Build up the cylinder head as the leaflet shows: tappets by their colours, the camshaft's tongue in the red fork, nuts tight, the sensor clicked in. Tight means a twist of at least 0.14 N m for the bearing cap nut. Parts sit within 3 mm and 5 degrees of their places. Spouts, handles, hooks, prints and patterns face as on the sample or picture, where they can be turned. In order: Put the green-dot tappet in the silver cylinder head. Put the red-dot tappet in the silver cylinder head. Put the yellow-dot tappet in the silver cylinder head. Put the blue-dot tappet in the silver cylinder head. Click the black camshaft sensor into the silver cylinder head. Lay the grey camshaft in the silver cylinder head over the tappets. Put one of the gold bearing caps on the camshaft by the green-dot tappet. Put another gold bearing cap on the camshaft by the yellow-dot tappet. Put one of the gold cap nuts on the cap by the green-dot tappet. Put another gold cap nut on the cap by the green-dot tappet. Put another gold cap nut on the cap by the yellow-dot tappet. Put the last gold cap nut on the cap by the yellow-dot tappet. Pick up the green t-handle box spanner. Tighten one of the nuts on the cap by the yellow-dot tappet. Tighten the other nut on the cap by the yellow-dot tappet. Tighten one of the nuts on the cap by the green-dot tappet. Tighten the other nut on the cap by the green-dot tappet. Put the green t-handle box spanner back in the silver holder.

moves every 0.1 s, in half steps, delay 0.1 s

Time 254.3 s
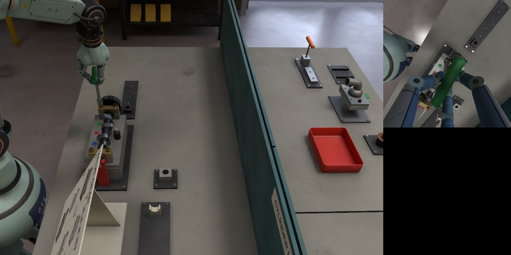C542 R428675502491599509597506525004t500488646i510506647m495504646e376583438

R501500506500386500500
R499500504499386502500
R500500503499416502500
R500500503500462500500
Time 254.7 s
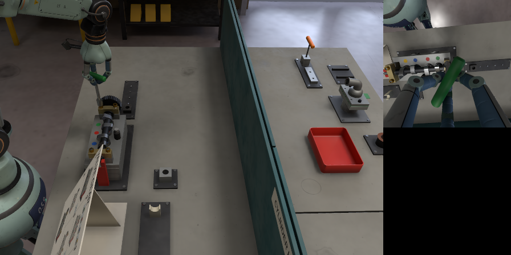C542 R428675502488599499544507590004t500488646i510506647m495504646e380585443

hold
R498498499500500500500
hold
R503500500
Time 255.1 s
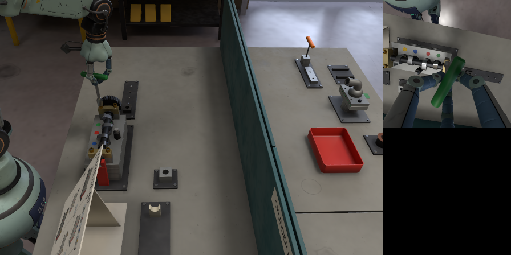C542 R428675502488599497528507596004t500488646i510506647m495504646e381585444

R505502496500502503500
R505506496
R503508500
R500508500499504502500
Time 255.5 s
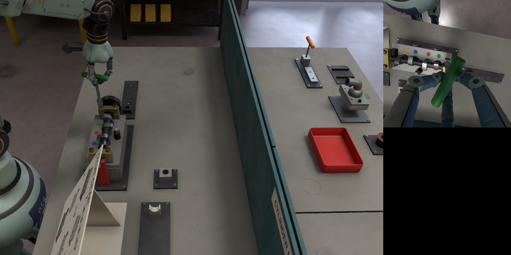C542 R429676502487599497529507596004t500488646i510506647m495504646e382585444

R500508500499512502500
R500506500500512500500
hold
hold
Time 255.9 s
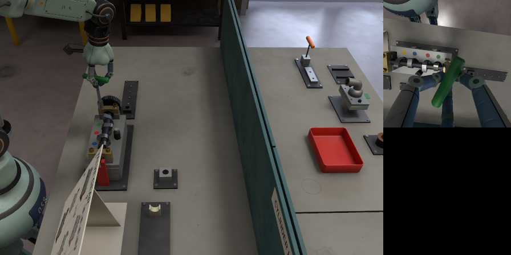C542 R429677502486599497534507594004t500488646i510506647m495504646e382585445

R500500500500504500500
R501500498500522500500t501520488i481482484m511491492
R500502497500542500500t501526483i474479477m518487486
R498502499500550500500t501526483i474479476m518487486
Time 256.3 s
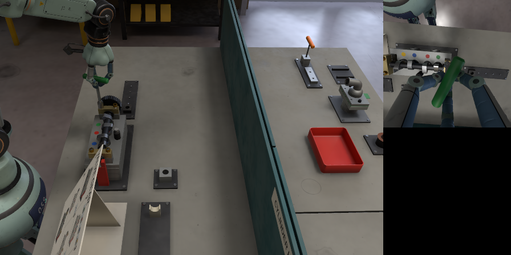C542 R429678502486599498541508591004t500488646i510506646m495504646e382585444

R498500499500552500500t501526483
R500500497500552500500t502525484
R500500497500552500500t502525484i475479478m516487488
R498500499501552498500t502525483i475479477
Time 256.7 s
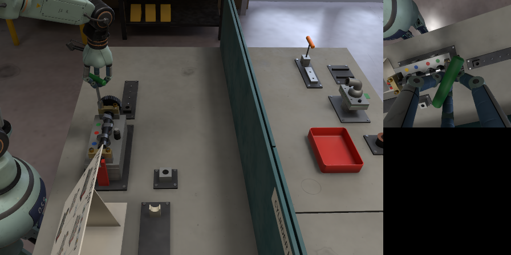C542 R429678502486599504572508569002t500489646i509506646m496504645e381584442

R498500499501550498500t502525484i474479477m515487488
R500500500500538500500t502525483
R500500500500526500500t502525483
R499500502500520500500t502525483
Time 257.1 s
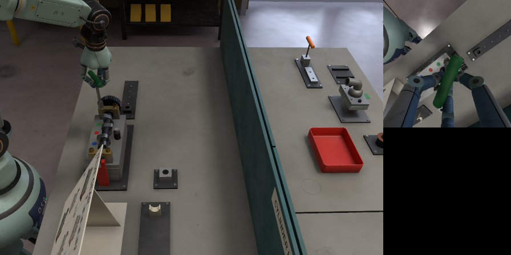C542 R429678501488599508591508540002t500489646i509505646m497504645e379584440

R500500500500496500500t502526483i474479476m514487489
Rt502526483m513486489
Rt502526483i475480478m513487489
Rt502526483
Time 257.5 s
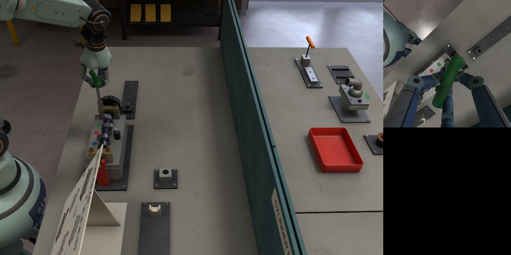C542 R429678501488599508592508538002t500489646i509505646m496504645e379584440

Rt502526483
R500500500500498500500t502524484i477481480m511489491
R502498501500484500500t502522487i481482484m507491495
R500496503500470500500t502519488i483483486m505492496
R500492503500472500500t502518490i485484488m504493497
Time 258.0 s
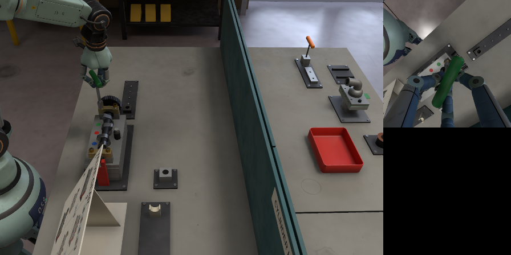C542 R429678501488599507590508543003t500489646i509505646m496504645e379584441

R500488500500482500500t502517491i486485489m504494497
R501484498500488500500t501516491i487485489m503495497
R503478500500488500500t501515492i488486490
R504480501500476500500t501515492
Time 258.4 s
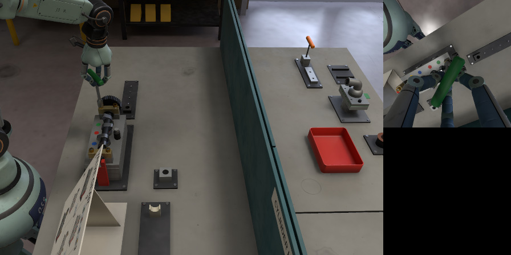C542 R429675501486599505582508557003t500488647i509506646m495504646e379584441

R506486502500458500500t501515492i489487491
R512490504500440500500t501515492m503496498
R514492505499424502500t501514492
R514492505499410502500t501514492
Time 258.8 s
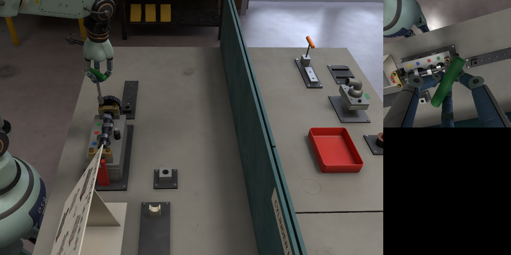C542 R430672502486599501561508579004t500488647i509506646m495504646e381585443

R515494506500402500500t501514493
R515496506500398500500t501514493
R515496504500396500500
R513498502500398500500
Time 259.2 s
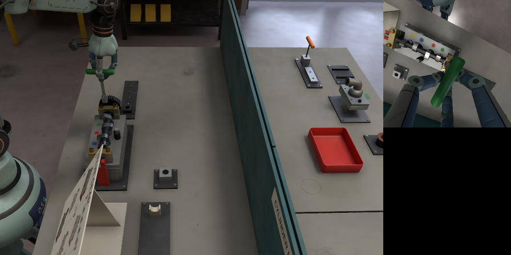C542 R434671503488599491493508599004t500488647i509506646m495504646e385586447

R510498503499398502500
R510498503499398502500
R513500502500396500500
R513502500500402500500
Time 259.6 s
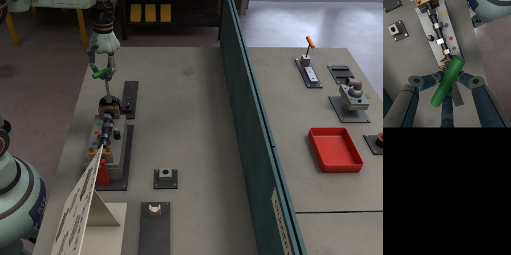C542 R437670503497599485426508566004t500488647i509506646m495504646e385586449

R511504498500410500500
R507504500500426500500
R506504499500444500500
R504508501500464500500
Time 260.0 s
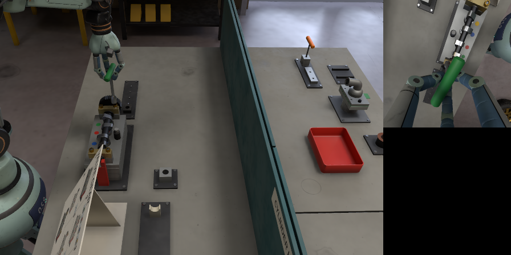C542 R440671503507599486401508507004t500488647i509506646m495504646e383586447

R503510500500482500500
R501506498500492500500
hold
hold
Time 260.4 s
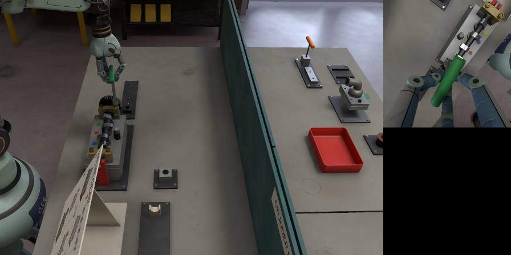C542 R440673503510599488401508488004t500488647i509506646m495504646e383585447

R496502502
R495506504
R496508502500498500500
R499510502500506500500
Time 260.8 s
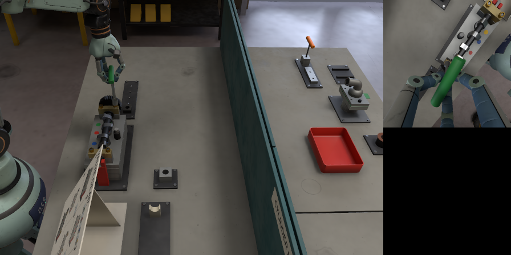C542 R440674503510599488401508488004t500488647i509506646m495504646e382585447

R502508501501548498500
R504506501500592500500
R506504502500612500500
R507504500500616500500
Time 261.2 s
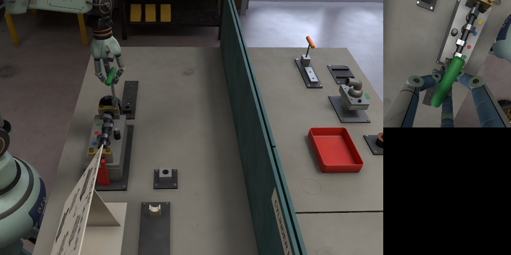C542 R440675504505599486403509522004t500488647i509506646m495504646e385586449

R505502496500614500500t501514492i490488492
R505500496500616500500
R504502495500616500500
R504502495500614500500
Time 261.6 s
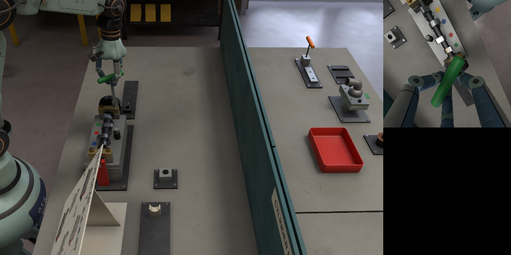C542 R441676503492599487455508589004t500488647i510506646m495504646e389588452

R501500496500614500500
R502500494500616500500
R499500494500614500500
R499500494500616500500
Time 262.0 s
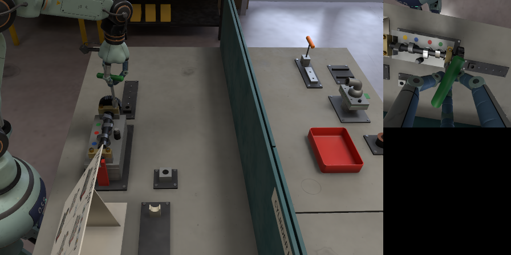C542 R441676503485599497539508592004t500488646i510506646m495504646e389588449

R498500493500616500500
R496500495500616500500
R495498496498614499500
R494498498498614499500
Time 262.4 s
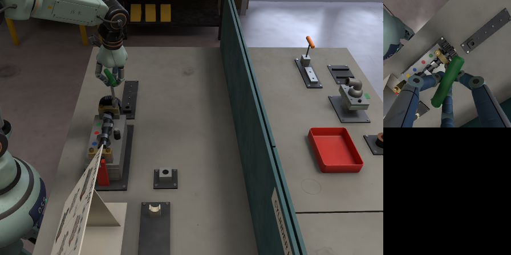C542 R441676502488599510595508529004t500488646i510506646m495504646e385586444

R494498498500616500500
R496498499500616500500
R494498501500614500500
R493500502501616498500
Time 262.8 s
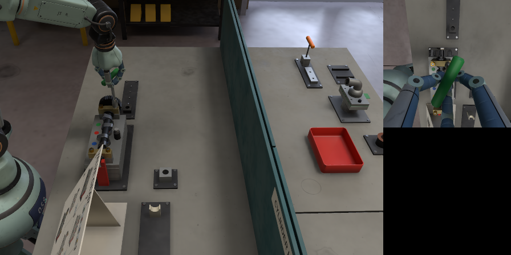C542 R440676502500599515584508446004t500488646i510506646m495504646e379584440

R495498504501614498500
R496498505500618500500
R498500506500616500500
R498498506500608500500
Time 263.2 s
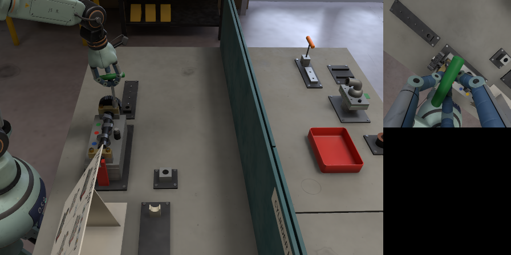C542 R439676502512599510512508401004t500488646i510506646m495504646e376583438

R498488503500568500500
R500482500500516500500
R500486497500456500500
R501494496500408500500t501510495i493491495m501498499
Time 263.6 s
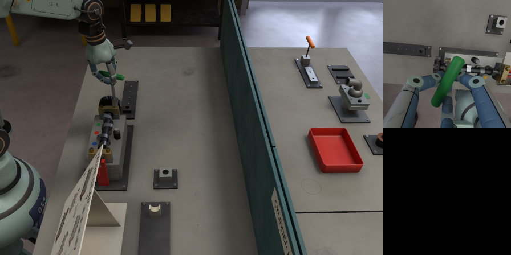C542 R439674503515599503464508407004t500488646i510506646m495504646e377584439

R502498494502388501500t501511495i492491494m502497498
R504500495502384501500t501512494i490489492m504496497
R505500496500382500500t501513493i488488491m505495497
R507500498500382500500t501514493i487487491
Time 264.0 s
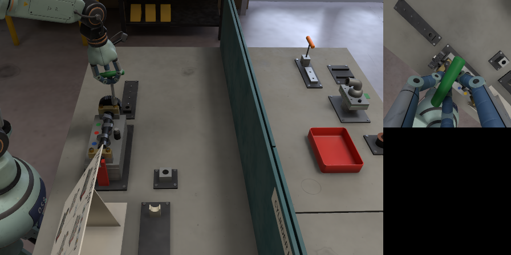C542 R439674502508599513538509408004t500488647i510506646m495504646e376583437

R507498498500382500500t501514493i489488492
R506500499500382500500t501514493
R506500502500384500500t501514493
R505500504500384500500
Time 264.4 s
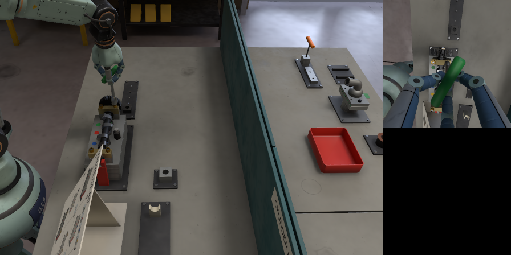C542 R440674502495599515596508472004t500488647i510506647m495504646e380584440

R505500504500382500500
R505500504500382500500t501514492m504496497
R502500504500382500500
R501500506500382500500
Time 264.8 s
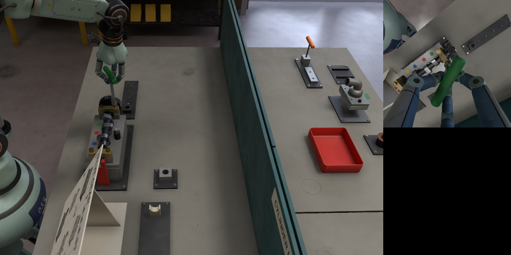C542 R441674502486599506583508556004t500488647i510506647m495504646e386586446

R500498507500384500500
R498498506500386500500
R496500505500382500500
R496500505500384500500
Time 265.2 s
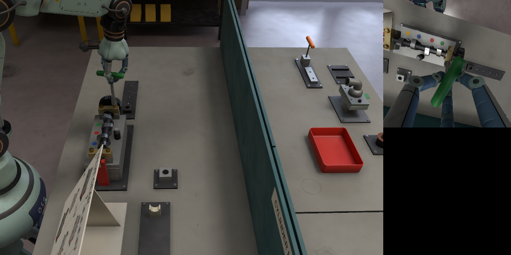C542 R441674503487599493509508599004t500488647i509506647m495504646e389588450

R495498504500384500500
R495498504500384500500
R494500501500384500500
R494500501500382500500
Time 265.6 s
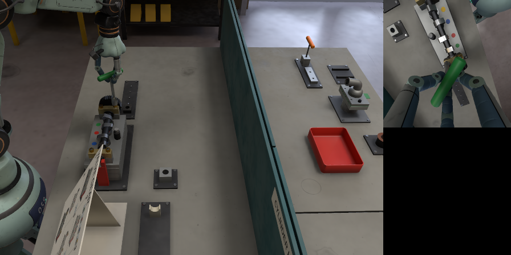C542 R440674504497599486429508570004t500488646i509506647m495504646e387587451

R494498498500382500500
R494498498500390500500
R497498498500432500500
R498498499500476500500
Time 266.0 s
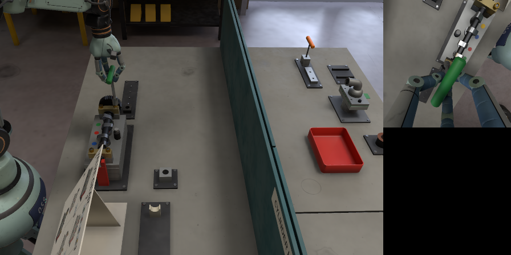C542 R440674504509599488401508492004t500488646i509506647m495504646e382585447

hold
hold
R498506499500498500500
R498512499500504500500t501514493i490487492m504497498
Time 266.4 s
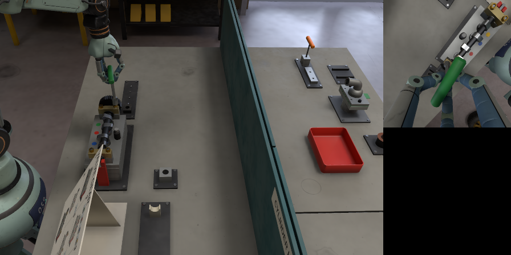C542 R440674503510599489402508481004t500488646i509506647m495504646e382585446

R502512501500546500500
R503506502500592500500
R505504504500610500500
R506504502500616500500
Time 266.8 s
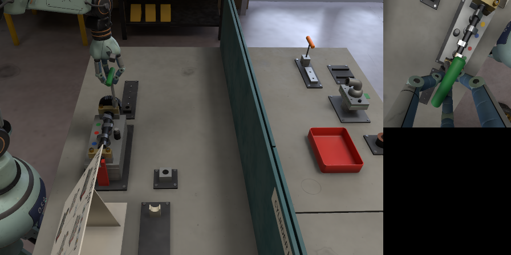C542 R439676503506599487401508515004t500488647i509506647m495504646e384586448

R507502500500618500500
R506502499500616500500
R504500498500618500500
R505500496500616500500
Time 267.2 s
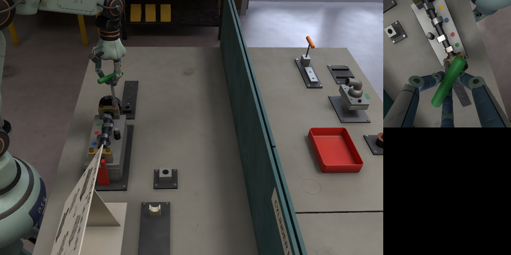C542 R440676504494599487449508585004t500488647i510506647m495504646e389588452

R505500496500618500500
R504500495500618500500
R502500494500618500500
R500498493500618500500
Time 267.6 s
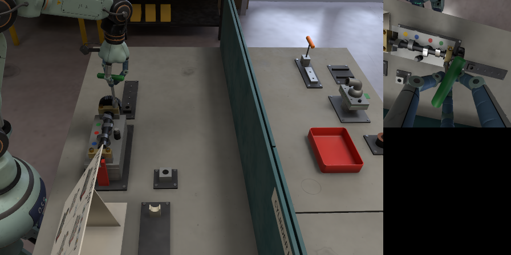C542 R441677503486599496533508594004t500488647i510506647m495504646e390588450

R498500493500618500500
R498500493500616500500
R496498495500618500500
R496498495500618500500
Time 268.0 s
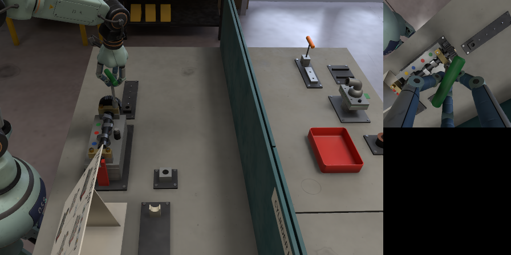C542 R441677502488599509594508534004t500488647i510506647m495505646e386586445

R495498496500616500500
R494498498500616500500
R494500501501616498500
R493498502501618498500
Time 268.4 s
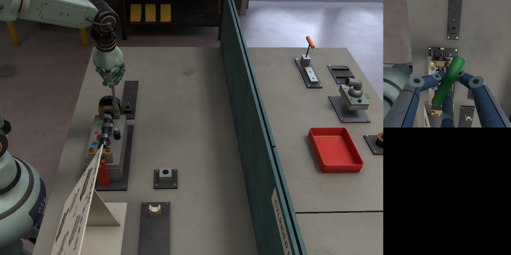C542 R440677502499599515586509449004t500488647i510506647m495505646e379584440

R493498502500618500500
R495500504500618500500
R496500505500618500500
R496498505500610500500
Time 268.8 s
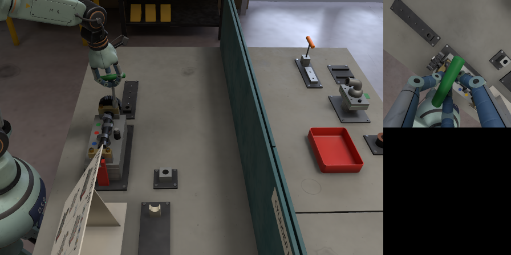C542 R440677502511599510515508402004t500488647i510506647m495505646e376583438

R498488503500570500500
R499480502500518500500
R501484496500456500500
R502496494500408500500
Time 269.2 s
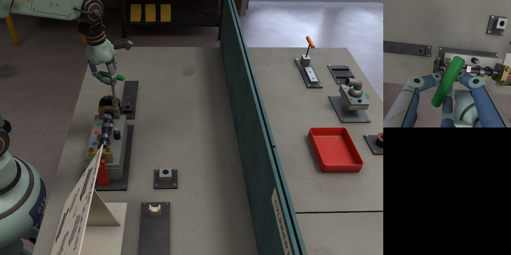C542 R439675503515599503465508407004t500488647i510506647m495505646e377583439

R504500495502388501500
R505500496502384501500
R507498498500382500500
R506500499500380500500t501514492i489487491m503495497
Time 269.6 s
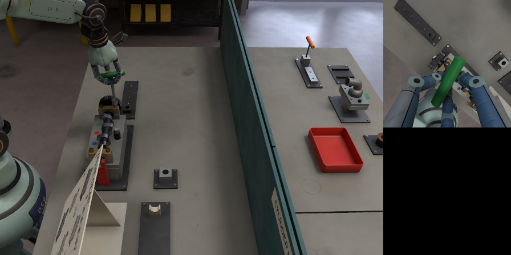C542 R440674502508599513539509408004t500488647i510506647m495505646e376583437

R507500500500382500500t501514492
R507500500500382500500t501514492
R505500504500382500500t501513493
R505500504500382500500t501513493
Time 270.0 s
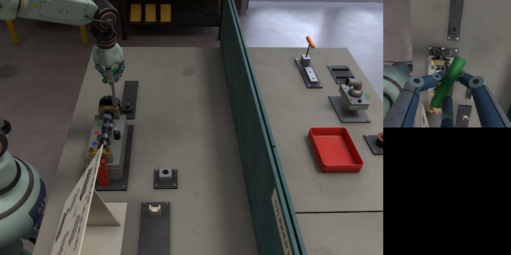C542 R441674502495599514596509473004t500489647i510506647m495504646e380584441

R504500505500382500500t501514493m504496498
R502500507500384500500t501514493
R501500506500384500500
R499500504500382500500
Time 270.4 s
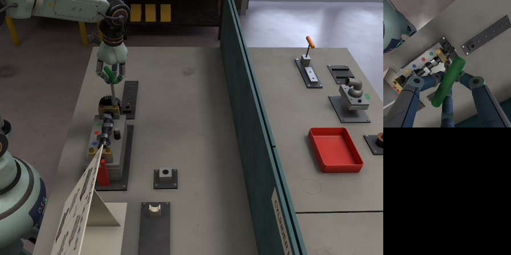C542 R441674503486599506582508557004t500488647i509506647m495504646e387586446

R498498506500384500500
R498498506500384500500
R496500505500382500500
R495500504500384500500
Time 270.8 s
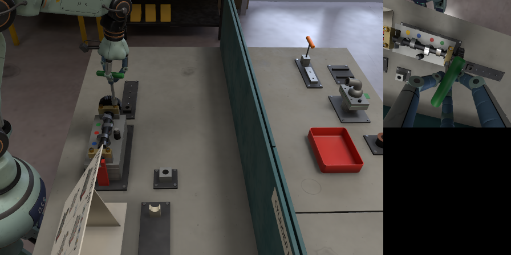C542 R441674504487599493507508599004t500488647i509506647m495504646e389588451

R493498502500384500500
R493498502500382500500
R493500500500384500500
R494500498500386500500
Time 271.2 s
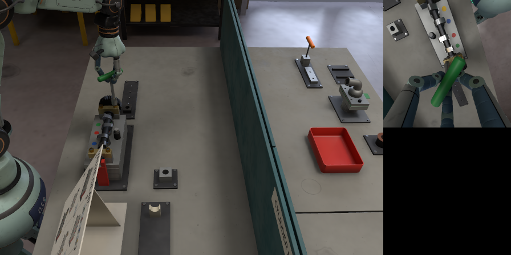C542 R440674504497599485427508568004t500488647i509506647m495504646e387587451

R495498496500386500500
R495498496500392500500
R497498498500432500500
hold
